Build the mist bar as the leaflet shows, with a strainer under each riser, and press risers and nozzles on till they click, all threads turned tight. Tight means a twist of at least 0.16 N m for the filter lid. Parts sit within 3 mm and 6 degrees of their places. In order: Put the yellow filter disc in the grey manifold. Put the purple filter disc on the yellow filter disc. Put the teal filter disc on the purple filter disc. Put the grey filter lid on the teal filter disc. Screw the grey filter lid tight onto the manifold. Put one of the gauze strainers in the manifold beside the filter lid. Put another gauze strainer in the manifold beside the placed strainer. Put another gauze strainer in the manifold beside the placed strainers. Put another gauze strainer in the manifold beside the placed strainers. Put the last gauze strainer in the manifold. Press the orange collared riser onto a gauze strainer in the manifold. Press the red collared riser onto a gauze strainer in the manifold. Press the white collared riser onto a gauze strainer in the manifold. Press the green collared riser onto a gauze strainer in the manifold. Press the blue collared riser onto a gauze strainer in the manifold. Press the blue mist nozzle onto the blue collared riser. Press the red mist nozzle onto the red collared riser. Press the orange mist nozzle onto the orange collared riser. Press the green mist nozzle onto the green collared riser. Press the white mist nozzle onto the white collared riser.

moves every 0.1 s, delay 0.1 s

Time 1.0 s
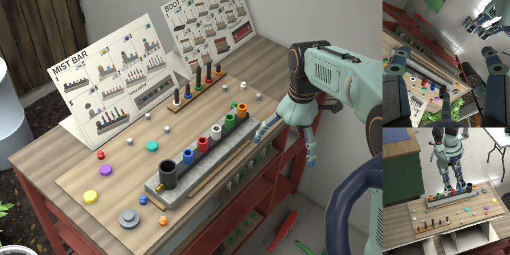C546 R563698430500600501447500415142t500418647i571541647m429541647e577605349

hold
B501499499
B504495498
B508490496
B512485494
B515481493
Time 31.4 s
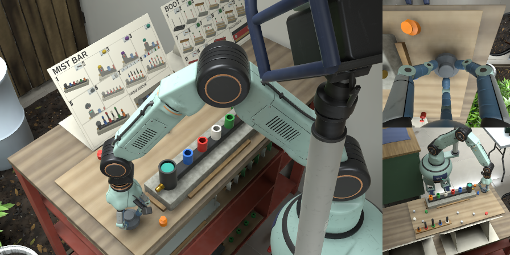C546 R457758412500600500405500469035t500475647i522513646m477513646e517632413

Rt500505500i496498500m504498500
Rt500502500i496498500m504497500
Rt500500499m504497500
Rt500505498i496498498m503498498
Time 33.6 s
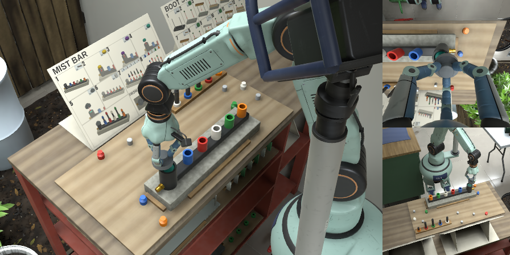C546 R484721437499600499405499469026t500480646i518511646m482511646e553608419

Ri490492495
R500501500
hold
R500501500
R500507499
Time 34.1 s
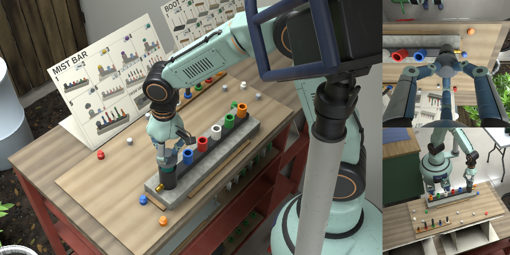C546 R484721438500600500405500469026t500480646i518511646m482511646e553608419

R500514499
R500515499
R500512500
R500509500
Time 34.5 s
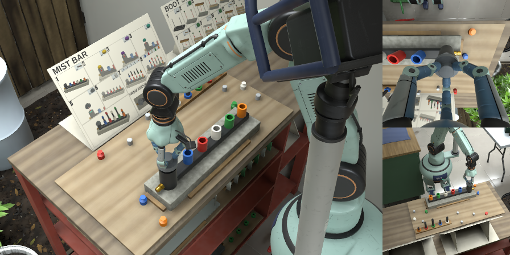C546 R484727437500600500405500469026t500480646i518511646m482511646e550609420

R500508500
R500505500
R500502500i490492495m509493496
hold
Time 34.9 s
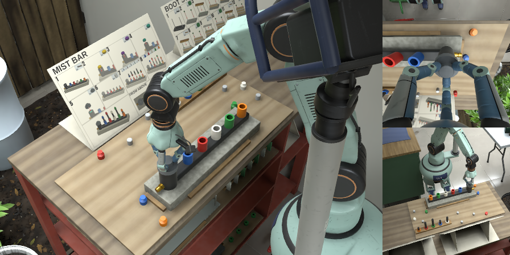C546 R484729437500600500405500469026t500480646i518511646m482511645e549610421

hold
R500502500500511500500t500515493i483488490m515489491
R500501500500531500500t500520490i477485485m522486487
R500501500501546500500t500521490i476485485m522485486
R500500500501551500500i476485485
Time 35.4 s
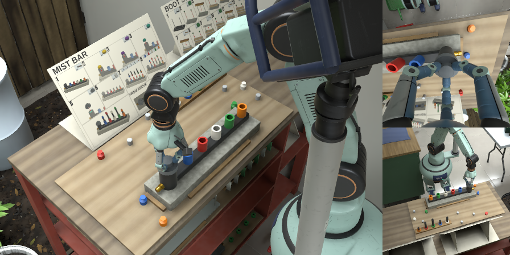C546 R484729437500600500400500498025t500480646i518510645m483511645e549610421

R500500500500552500500
R500500500500552500500
R500501500501551500500
R500501500501551500500
